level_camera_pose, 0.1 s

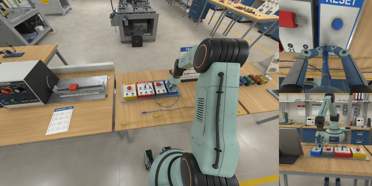R 280 646 521, 1 100 2, 95 0 -31, 5, tips 0 -9 146, 9 5 146, -11 6 146. Base. Camera 715, 0 81 59, 100 0 0
R570661380501600502595500469005t500500500i500500500m500500500 B500500500

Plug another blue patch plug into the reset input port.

R570662380501600501595500469000t500502497i494497495m508496495
